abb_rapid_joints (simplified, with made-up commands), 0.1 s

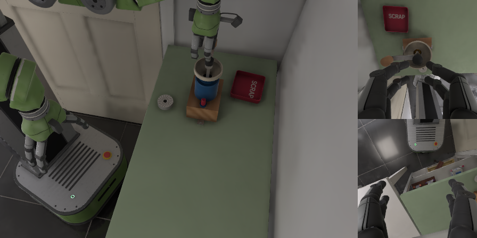R joints -17 -49 95 72 106 164 33, 374 -108 236, 0 0 -100, 0 100 0, 126, tips 18 -74 147, 18 74 147, -18 74 147, -18 -74 147. L joints 17 4 76 36 112 157 -159, 533 339 264, 0 0 -100, 28 -96 0, 33, tips 18 25 146, 18 -24 145, -18 -24 145, -18 24 145. Torso joints 739. Base. Camera 824 -256 918, -29 45 -84, 85 53 0
T_ROB_R: MoveAbsJ [-16.9,-49.4,95.2,72.5,105.8,163.9,32.7], v10, fine, tool0;
T_ROB_R: g_MoveTo 126.1;
T_ROB_R: Set_thumb [18.4,-73.8,146.7];
T_ROB_R: Set_index [18.4,73.6,146.7];
T_ROB_R: Set_middle [-18.4,73.6,146.7];
T_ROB_R: Set_ring [-18.4,-73.6,146.7];
T_ROB_L: MoveAbsJ [17.3,4.1,76.1,36.0,111.7,157.3,-159.4], v10, fine, tool0;
T_ROB_L: g_MoveTo 32.9;
T_ROB_L: Set_thumb [18.4,24.8,145.8];
T_ROB_L: Set_index [18.4,-24.1,145.0];
T_ROB_L: Set_middle [-18.4,-24.1,145.0];
T_ROB_L: Set_ring [-18.4,24.1,145.0];
Set_torso [739.5];
Set_base [0.0,0.0,0.0];

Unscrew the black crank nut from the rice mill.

T_ROB_L: MoveAbsJ [17.2,3.5,73.0,39.1,113.3,155.7,-157.0], v150, fine, tool0;
T_ROB_L: g_MoveTo 4.8;
T_ROB_L: Set_thumb [18.4,7.8,139.8];
T_ROB_L: Set_index [18.4,-1.1,137.0];
T_ROB_L: Set_middle [-18.4,-1.1,137.0];
T_ROB_L: Set_ring [-18.4,1.1,137.0];
Set_base [-0.1,-0.1,0.0];
